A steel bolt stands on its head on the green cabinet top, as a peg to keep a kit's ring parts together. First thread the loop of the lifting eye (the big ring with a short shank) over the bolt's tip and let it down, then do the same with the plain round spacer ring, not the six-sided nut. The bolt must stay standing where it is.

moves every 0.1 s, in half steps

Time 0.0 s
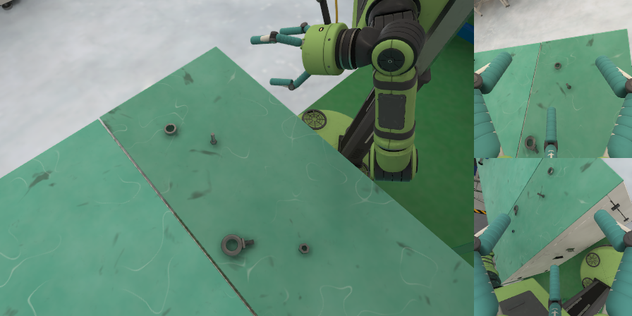C563 R534619479443556440446529579102e577630568 L514607364422545543545494589102e583646325

hold
L503510492
L506524480
L514550459
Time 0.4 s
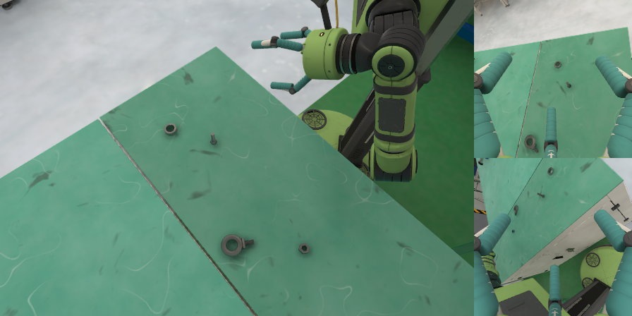C563 R534619479443556440446529579102e577630568 L514610362422545543546494589102e583648325

L519576438499498499500
L519596421496496498500
L518606411492490497492
L513608408485484492500
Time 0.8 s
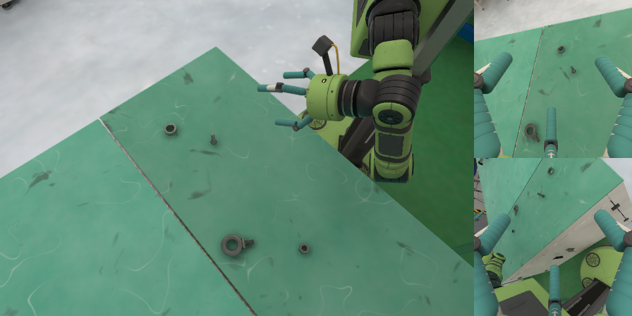C563 R534619479443556440446529579102e577630568 L518626349420546539542496590096e590662331

L507608405478478488500e551548531
L500604401475472485500
L495604398472470482500
L488600396474470481500
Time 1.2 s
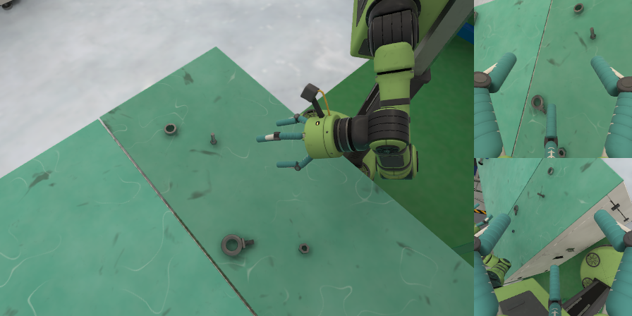C563 R534619479443556440446529579102e577630568 L518644331420558519528507596094e598669336

L479598396474470478500
L469596397477470478500
L462594398480472475500
L454590401482472475500
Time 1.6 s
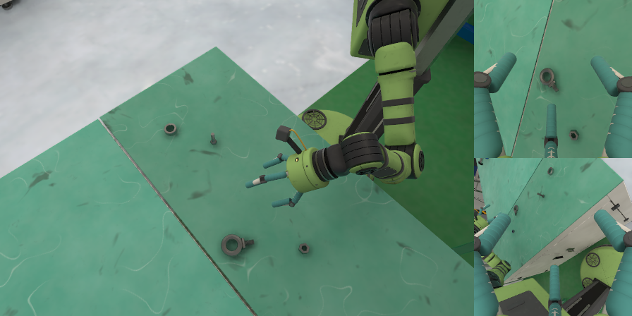C563 R534619479443556440446529579102e577630568 L512662314428569498513517598094e601669336

L446588402484474474500
L438586408487474474500
L432588413488474473500
L433588426492474474500
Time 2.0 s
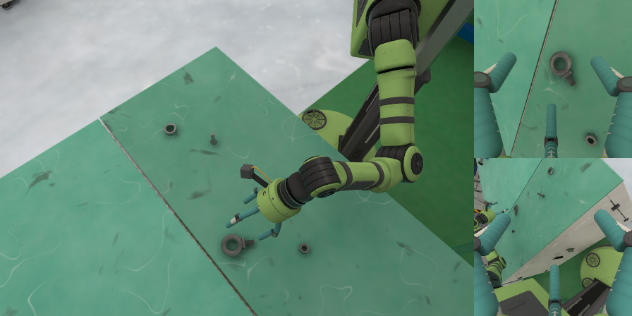C563 R534619479443556440446529579102e577630568 L502678297442580482502523597094e595663332

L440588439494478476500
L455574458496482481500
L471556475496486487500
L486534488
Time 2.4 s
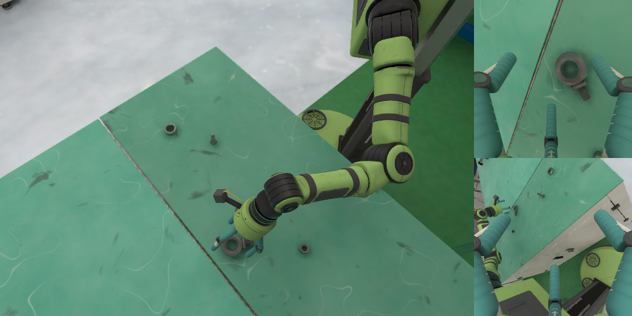C563 R534619479443556440446529579102e577630568 L495691290454585475495526597094e586657328

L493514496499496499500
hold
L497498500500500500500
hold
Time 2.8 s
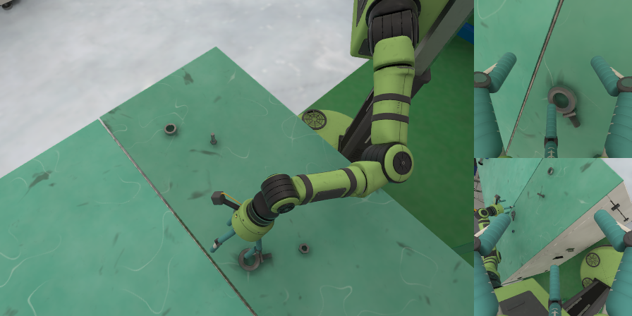C563 R534619479443556440446529579102e577630568 L494692290455585474494526596094e585656328

hold
L507500493
L519500479
L538506462
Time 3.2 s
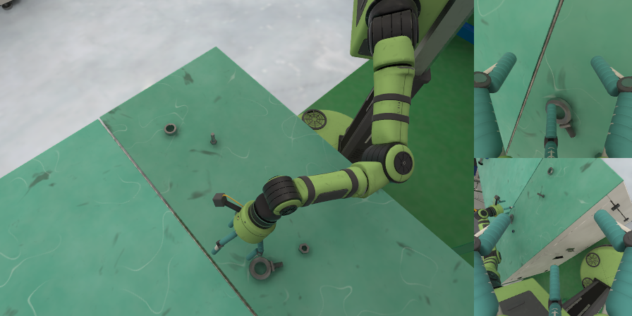C563 R534619479443556440446529579102e577630568 L496692288455585474494526596094e585656328

L553514445
L548528449
L532544467
L512546486
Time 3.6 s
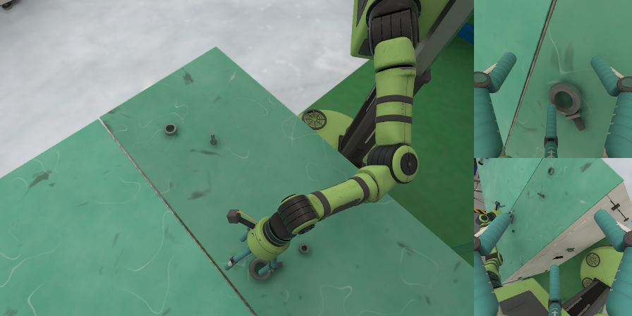C563 R534619479443556440446529579102e577630568 L503697280454585475494526596094e589659329

L503540497
L500524500
L501516499500500500470
L500514500
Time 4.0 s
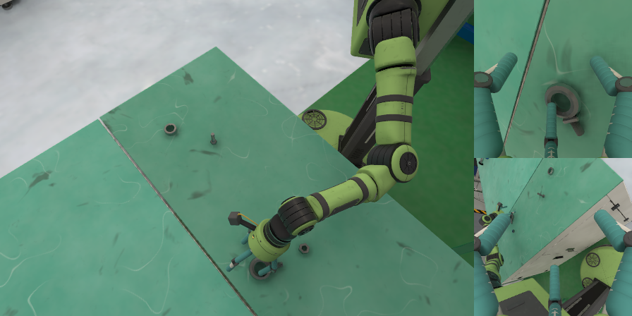C563 R535619479443556440446529579102e577630568 L504699280455585473494528596086e590660330

hold
hold
hold
hold
L496510501
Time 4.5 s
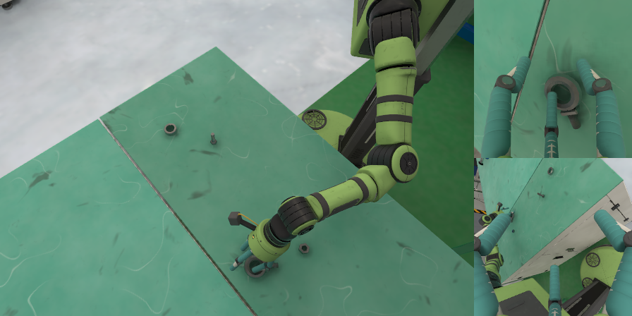C563 R535619479443556440446529579102e577630568 L504700280455585473494528596063e590660330

L496496501
L496482501
L500466500
L506454497501500501530
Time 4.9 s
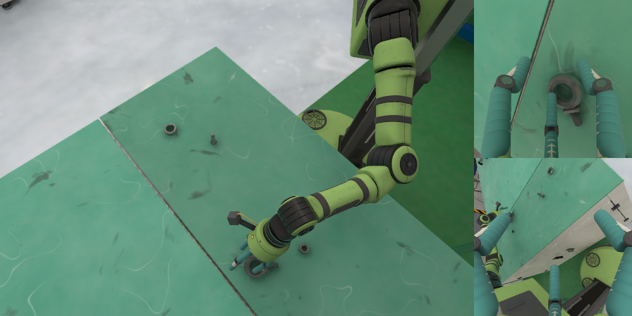C563 R534619479443556440446529579102e577630568 L504696280455585474494526596064e590659329

L520458492
L527468485
L527484482
L522494485
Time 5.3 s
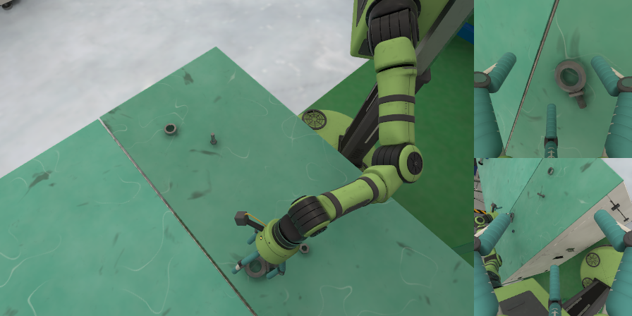C563 R534619479443556440446529579102e577630568 L508691278455585474494526596094e591658329

L514500492
hold
hold
hold
hold
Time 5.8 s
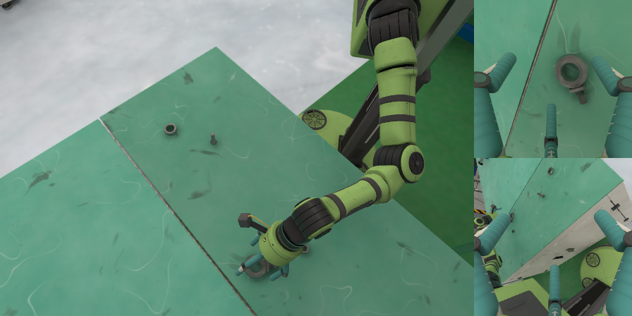C563 R534619479443556440446529579102e577630568 L509691277455585474494526596094e592658329

L493514496
L489528494
L486542494
L492546497
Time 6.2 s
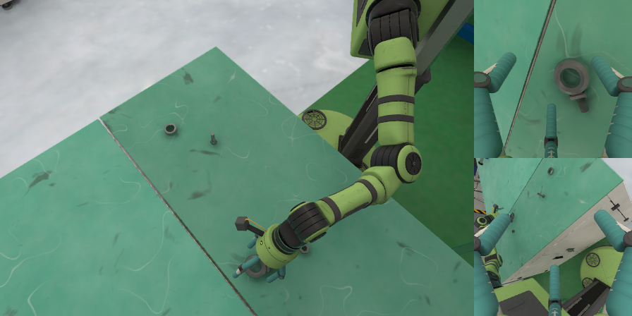C563 R534619479443556440446529579102e577630568 L507696276455585474494526596094e591658329

L496540498
L500530500
L500516500
hold
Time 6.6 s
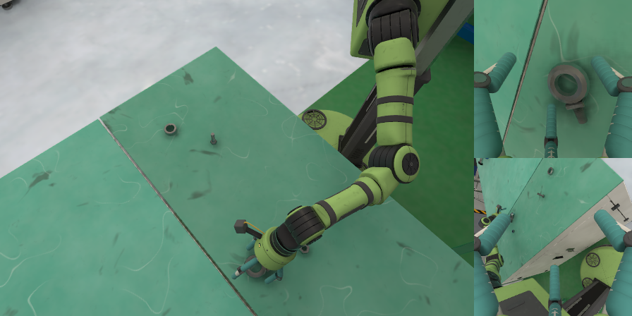C563 R534619479443556440446529579102e577630568 L507701276455585474494526596094e591660330

hold
L501500499500500500470
hold
hold
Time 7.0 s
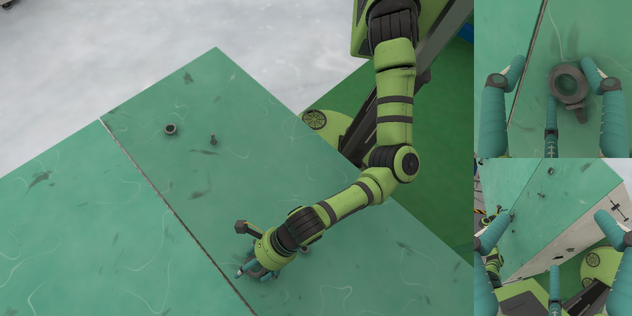C563 R534619479443556440446529579102e577630568 L507701276455585474494526596070e591660330

hold
hold
hold
L496486507500500500492
L491472517
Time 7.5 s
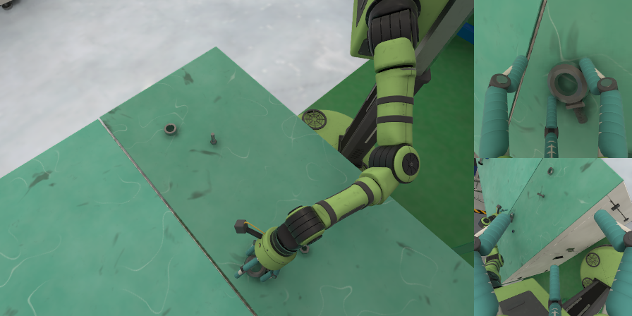C563 R534619479443556440446529579102e577630568 L507700276455585474494526596070e591660330

L472458543500502500500
L455454572500504500500
L442458596500506500500
L437468606500506500500
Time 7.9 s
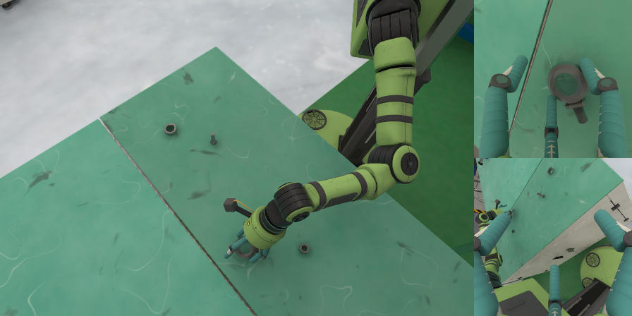C563 R534619479443556440446529579102e577630568 L500693289454585475496526596070e590659329

L437476611500508500500
L441480616500508500500
L445478617501508501500
L451480617503508500500
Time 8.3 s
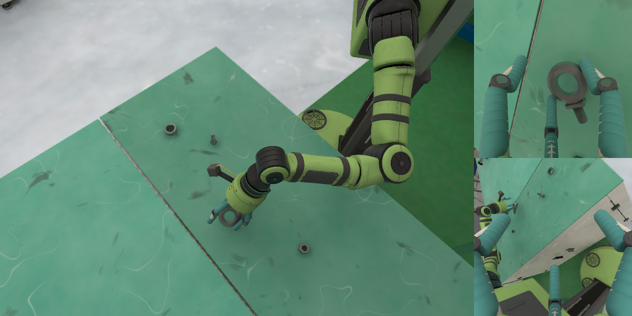C563 R534619479443556440446529579102e577630568 L489690309453585477500527596070e585656328

L455478619503508500500
L459478620500508500500
L465478623500508500500
L471476624500508500500e453460494
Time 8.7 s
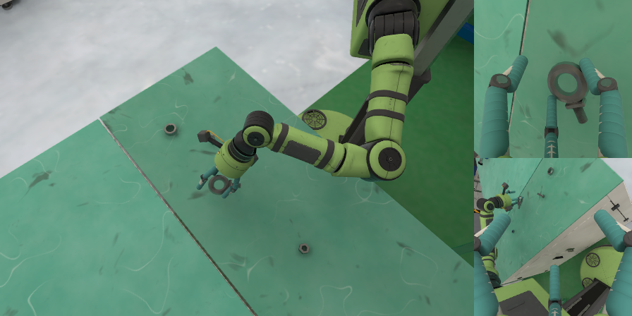C563 R534619479443556440446529579102e577630568 L482687330452585479504527596070e578651327

L476476624501508501500
L481478622501508501500
L488482613501508499500e447466505
L492486606501506499500e446510521
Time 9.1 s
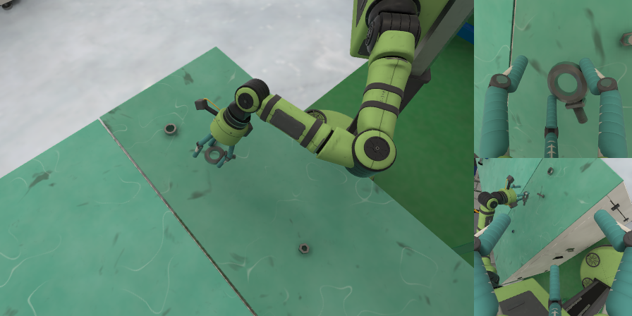C563 R534619479443556440446529579102e577630568 L479683350452585480508527596070e568642327

L491494602501506499500e445554535
L487504600501506501500
L486512584501506501500
L487516562
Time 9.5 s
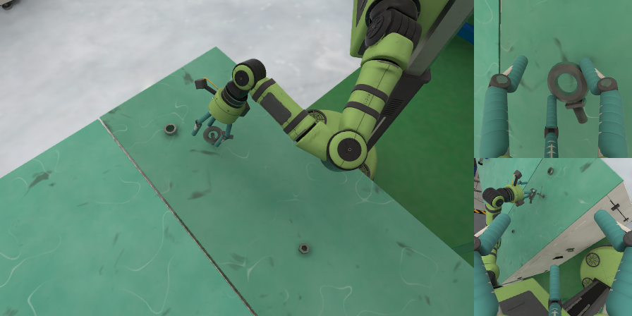C563 R534619479443556440446529579102e577630568 L477684367451585483511526596070e559652333

L493514537500504500500
L497508517
hold
hold
hold
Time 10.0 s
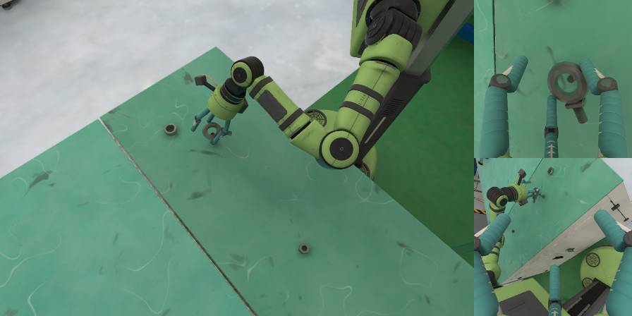C563 R534619479443556440446529579102e577630568 L476686370450585483513526596070e557656336

L501510499
L501522499
L501542499
L501552499
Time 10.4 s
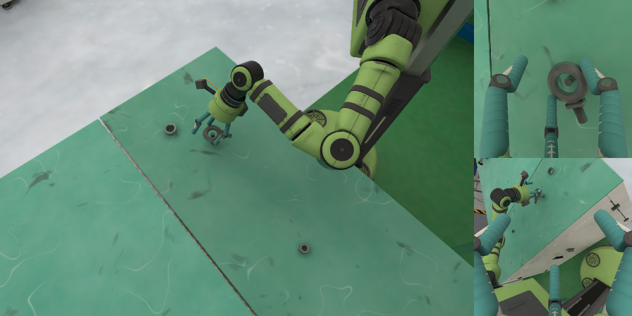C563 R534619479443556440446529579102e577630568 L476691370450585483513526596070e557656336

L503556500
L501550501
L501536501
L501526501
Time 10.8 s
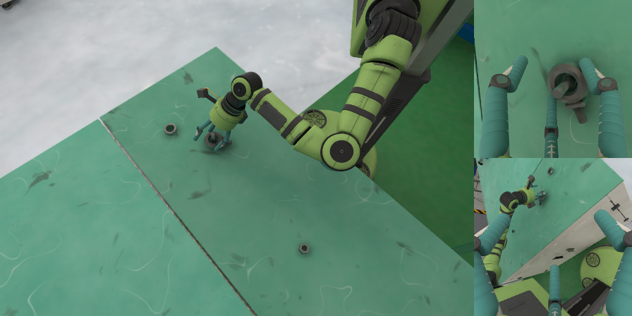C563 R534619479443556440446529579102e577630568 L476699370450585483513526596070e559659337

L503514500
L501510501500500500517
hold
L500502500
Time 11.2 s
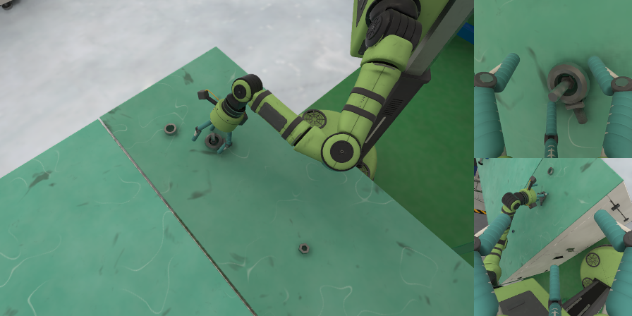C563 R534619479443556440446529579102e577630568 L476701370450585483512526596087e560660337

hold
hold
hold
L500482500
L496462501
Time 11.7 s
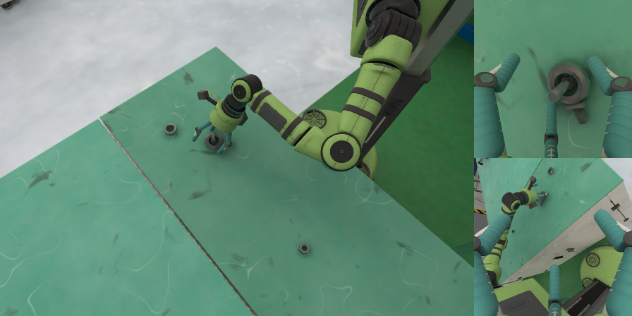C563 R534619479443556440446529579102e577630568 L476701370450585483513526596087e560660337

L483432508500506500500
L466416513501510499500
L437416524500516500500
L413434533500518500484
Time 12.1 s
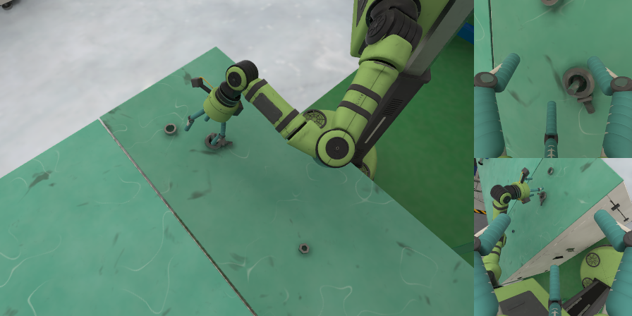C563 R534619479443556440446529579102e577630568 L471687372450585486517526595087e554657339

L394466542500518500500
L387492543500518500500
L397520539499518501500
L415536533499516501500
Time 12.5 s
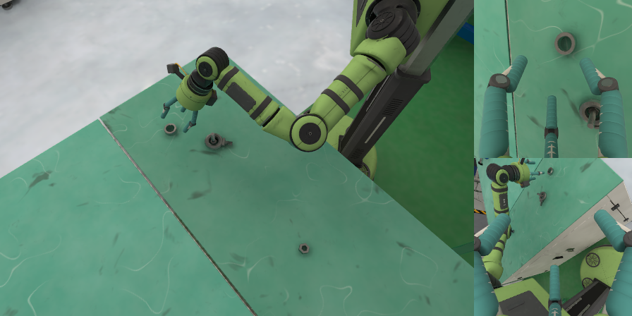C563 R534619479443556440446529579102e577630568 L453684379449586492528526592071e539658351

L443542521500512503500
L467536512
L487524504500504503500
hold
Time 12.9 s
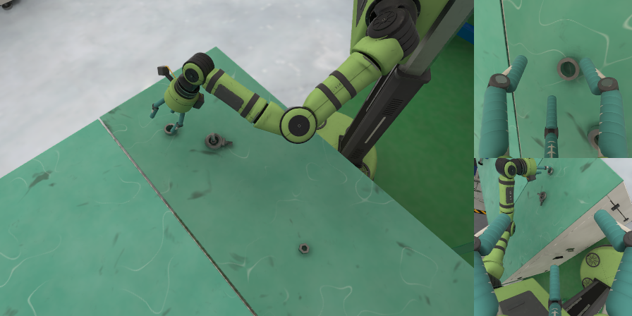C563 R534619479443556440446529579102e577630568 L445690382448585494533526591071e536660357

L500504500
hold
hold
L492514500
L486530500
